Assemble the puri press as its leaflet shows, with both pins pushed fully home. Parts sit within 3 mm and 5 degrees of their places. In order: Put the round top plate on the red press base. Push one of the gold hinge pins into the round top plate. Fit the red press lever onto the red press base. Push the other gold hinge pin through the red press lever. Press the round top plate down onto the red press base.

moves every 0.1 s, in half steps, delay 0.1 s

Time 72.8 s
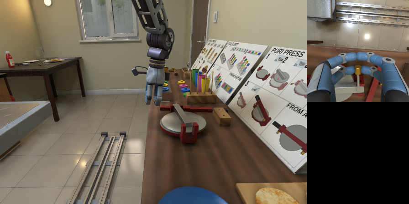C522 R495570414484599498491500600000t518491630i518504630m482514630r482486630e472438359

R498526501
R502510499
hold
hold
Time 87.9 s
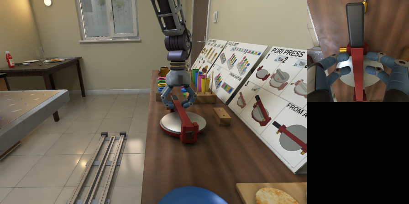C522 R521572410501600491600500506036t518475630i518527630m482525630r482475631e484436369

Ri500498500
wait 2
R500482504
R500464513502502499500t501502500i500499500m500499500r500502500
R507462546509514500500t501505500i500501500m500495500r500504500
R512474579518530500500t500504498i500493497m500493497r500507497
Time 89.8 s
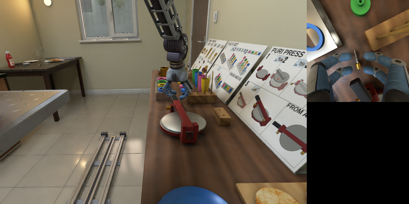C522 R527574445509598518591500458025t518479630i518520631m482520631r482480630e481448377

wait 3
R499516494
R496530487501500502500
R496540487
R496536493
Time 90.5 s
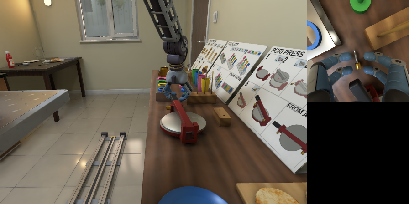C522 R526577444508598518591500458025t518479630i518520631m482520631r482480630e482450377

R498534496
R499528498
R500518500
hold
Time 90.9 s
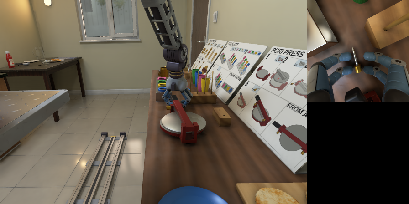C522 R526584443508598518591500458025t518479630i518520631m482520631r482480630e483454378

R500502500
Rt500505500i500496500m500497500r500503500
Rt500506500i500495500m500496500r500504500
Ri500495500r500504500
Rt500503500i500495500m500496501r500504501
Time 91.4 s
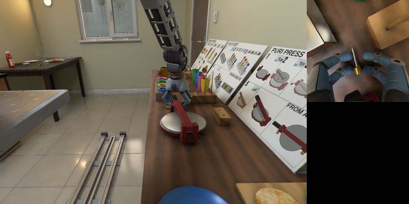C522 R526585443508598518591500458019t518483630i518518631m482518630r482482630e483455378

Rt500502500i500495500m500496501r500504501
Rt500502500i500495500m500496501r500504501
Rt500503500i500495500m500500501r500502500
Rt500503500i500495500m500501500r500499500
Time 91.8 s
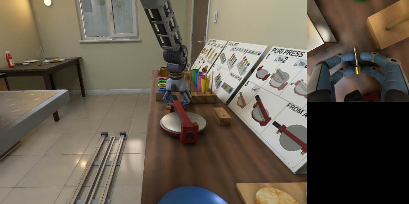C522 R526584443508598518591500458010t518486630i518512631m482515631r482485631e483455378

Rt500504500i500495500r500499500
Rt500504500i500495500
Rt500504500i500496500
Rt500499500i500499499r500501500
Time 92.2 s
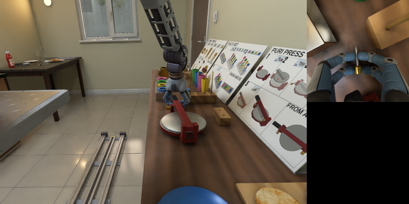C522 R526584443508598518591500458001t518490631i518507631m482515630r482485630e483455378

Rt500501498i500496497m500496499r500504499
Rt500503496i500493494m500493497r500507497
Rt500505496i500492494m500492496r500508496
Ri500492495m500493497
